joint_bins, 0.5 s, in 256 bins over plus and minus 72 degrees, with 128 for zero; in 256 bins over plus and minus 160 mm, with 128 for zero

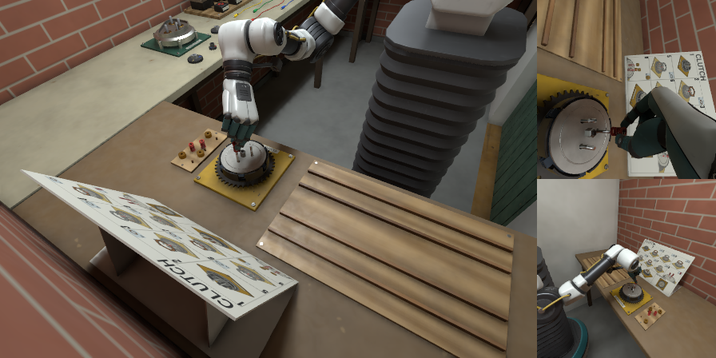R joints 20 30 100 46 -76 -55, 545 -353 115, 34 -24 -91, 58 81 0, 3, tips 15 34 125, 16 58 126, 7 44 67, -10 41 60, -22 40 54. Torso joints 424. Base. Camera 917 -10 558, -53 -37 -76, -51 86 -6

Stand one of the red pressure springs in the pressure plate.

126 125 122 126 134 123 0 128 128 128 128 128 128 128 128 128 128 128 128 128 128 128 128 128 128 128
